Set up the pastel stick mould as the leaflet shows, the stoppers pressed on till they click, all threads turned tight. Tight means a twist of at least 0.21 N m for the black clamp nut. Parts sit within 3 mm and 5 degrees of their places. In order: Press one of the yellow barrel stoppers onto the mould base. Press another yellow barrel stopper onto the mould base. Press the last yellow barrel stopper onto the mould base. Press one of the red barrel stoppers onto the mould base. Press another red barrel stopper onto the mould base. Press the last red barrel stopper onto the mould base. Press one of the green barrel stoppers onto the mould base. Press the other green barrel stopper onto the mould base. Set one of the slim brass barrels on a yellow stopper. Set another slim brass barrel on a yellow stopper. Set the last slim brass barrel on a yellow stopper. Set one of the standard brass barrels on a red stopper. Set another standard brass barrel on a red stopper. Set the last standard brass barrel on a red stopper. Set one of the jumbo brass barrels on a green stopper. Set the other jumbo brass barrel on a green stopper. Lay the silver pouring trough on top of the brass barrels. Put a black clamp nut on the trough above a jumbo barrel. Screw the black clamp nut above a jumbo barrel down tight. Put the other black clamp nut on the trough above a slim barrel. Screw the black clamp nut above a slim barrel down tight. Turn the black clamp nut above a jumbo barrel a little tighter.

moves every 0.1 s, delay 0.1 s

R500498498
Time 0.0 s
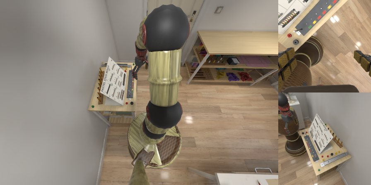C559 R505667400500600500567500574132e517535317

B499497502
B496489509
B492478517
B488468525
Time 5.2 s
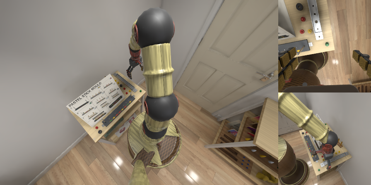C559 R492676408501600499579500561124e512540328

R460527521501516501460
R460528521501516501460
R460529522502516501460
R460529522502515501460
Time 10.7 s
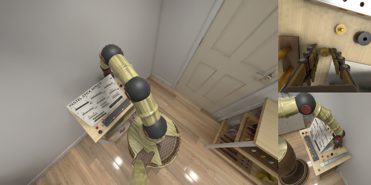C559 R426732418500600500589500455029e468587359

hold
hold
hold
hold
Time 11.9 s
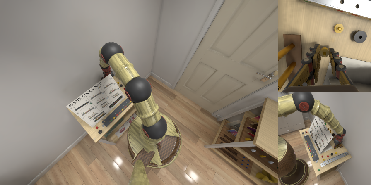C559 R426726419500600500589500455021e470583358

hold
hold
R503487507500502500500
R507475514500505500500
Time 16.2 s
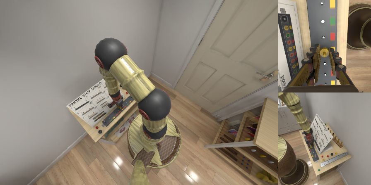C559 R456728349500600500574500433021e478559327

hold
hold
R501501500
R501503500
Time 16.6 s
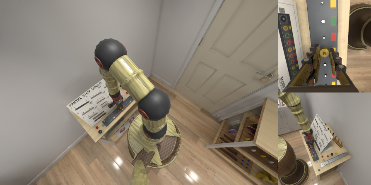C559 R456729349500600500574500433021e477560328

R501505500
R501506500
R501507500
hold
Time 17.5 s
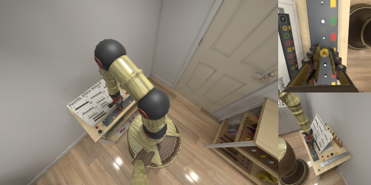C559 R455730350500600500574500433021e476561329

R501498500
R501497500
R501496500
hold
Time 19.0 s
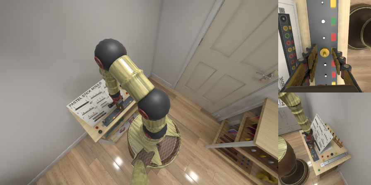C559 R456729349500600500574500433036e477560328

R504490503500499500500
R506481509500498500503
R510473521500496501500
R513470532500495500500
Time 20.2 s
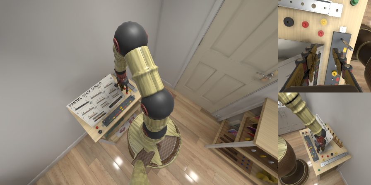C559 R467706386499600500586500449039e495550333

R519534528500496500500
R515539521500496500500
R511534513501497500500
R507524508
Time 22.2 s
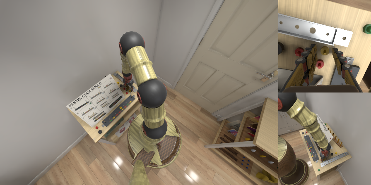C559 R475731399500600500589500454039e494568353

R500502498
hold
R500498499500499500461
hold
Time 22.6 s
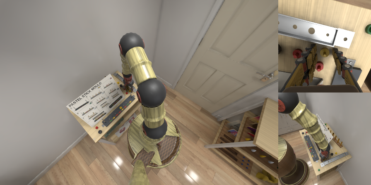C559 R475733399500600500589500454039e493570355

hold
hold
hold
hold
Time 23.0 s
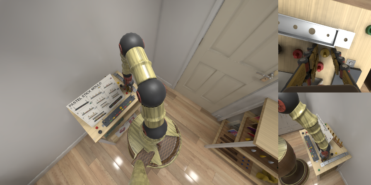C559 R475733399500600500589500455028e494571355

hold
hold
hold
hold
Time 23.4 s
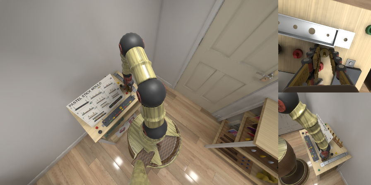C559 R475733399500600500589500455021e494571355

hold
R500494498
R500489498
R500483499
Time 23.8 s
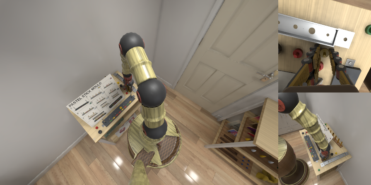C559 R475732399500600500589500455021e494570354

R500481499
R500486499
hold
R500498499
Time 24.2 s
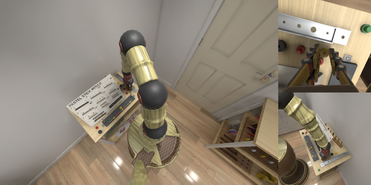C559 R475726399500600500589500455021e495566352

hold
hold
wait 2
R501498499
hold
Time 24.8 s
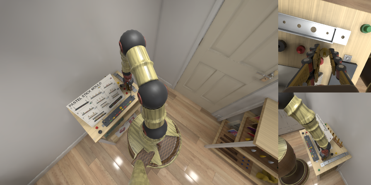C559 R475726399500600500589500455021e495566351

hold
R500498498
hold
R499492495501501500500
R497481489500502500500
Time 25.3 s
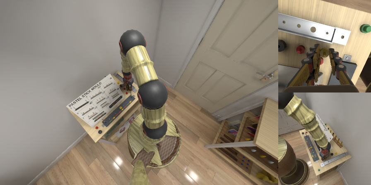C559 R476726399500600500589500455021e495566351

R492469480500503500500
R485462469500505499500
R481470460500507499500
R480489455499510500500
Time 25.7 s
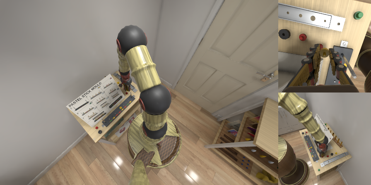C559 R471714389500600501587500450021e495557341

R490512456499512500500
R507530462499512500500
R518534470499510501500
R521529479499507501500
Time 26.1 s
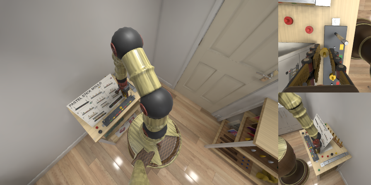C559 R470720374501600500578499437021e492555336

R515517487500504501500
R507507494
hold
R500499499
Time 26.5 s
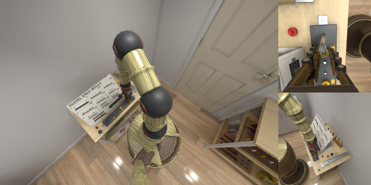C559 R474727369500600500574500433021e491559338

hold
R501500499
R501501500
R501503500
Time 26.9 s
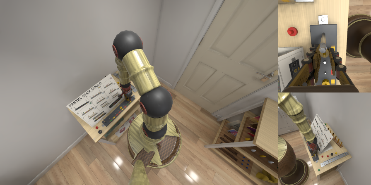C559 R474727369500600500574500433021e491560338

R501505500
R501504499
hold
hold
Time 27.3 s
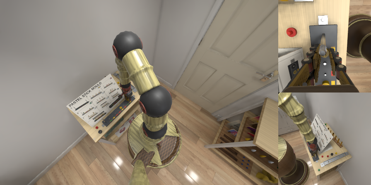C559 R474729370500600500574500433021e491561340

R501499500
R501497500
hold
hold
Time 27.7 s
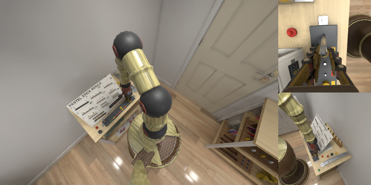C559 R474728369500600500574500433021e491561339

R501500499
R501502500
R500502500
R501501499
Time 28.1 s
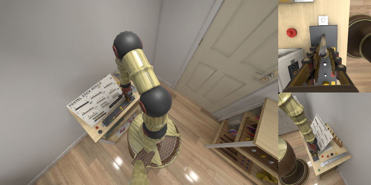C559 R474729370500600500574500433021e491561340

hold
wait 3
R501499500
hold
hold
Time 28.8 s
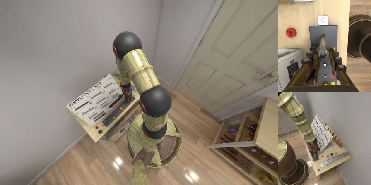C559 R474729369500600500574500433021e491561340

R501501500
R501503500
R501504500
R501505500
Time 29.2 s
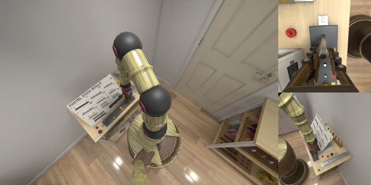C559 R474730370500600500574500433021e491562341

R501506500
R501507500
hold
hold
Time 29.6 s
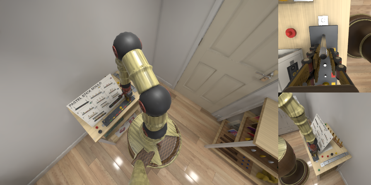C559 R474730370500600500574500433021e490562342

hold
R501502500
R501499500
R501498500
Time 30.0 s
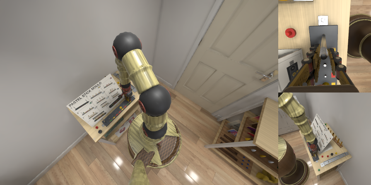C559 R474730370500600500574500433021e490562341

R501497500
R501496500
hold
hold
R501497500
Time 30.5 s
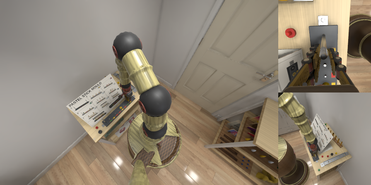C559 R474730369500600500574500433021e491562340

R501498500501500500515
hold
hold
hold
hold
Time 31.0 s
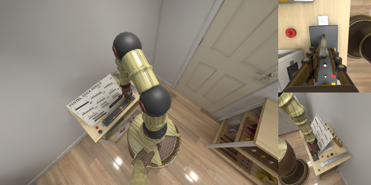C559 R474730370500600500574500433024e491562340

hold
R501497499500500500503
R500487499
R498474501500501500500
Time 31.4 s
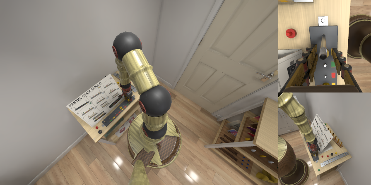C559 R474730370500600500574500433039e491562340

R492462508500504500500
R486456515500506500500
R482454524500507500500
R483457531500506500500
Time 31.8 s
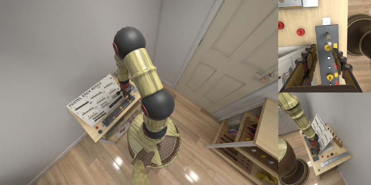C559 R471716373500600501571501430039e494553333

R490465539499505500500
R495474546499504500500
R489485549
R478493548
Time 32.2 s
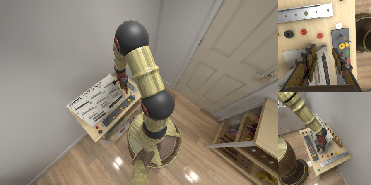C559 R466702388500600500566500425039e496549333

R469498545
R466500543501501500500
R465501541
R466503540501500500500
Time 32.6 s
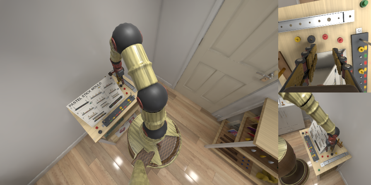C559 R455701407500600499565499424039e490556343

R469513537501498500500
R475527531501496501500
R485540522501493501500
R494546513501491501500
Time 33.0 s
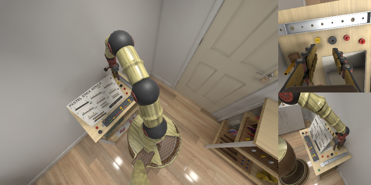C559 R443707423501600499567499425039e482569354

R500540505502492501500
R502528501502495501500
R501512499
R501503499
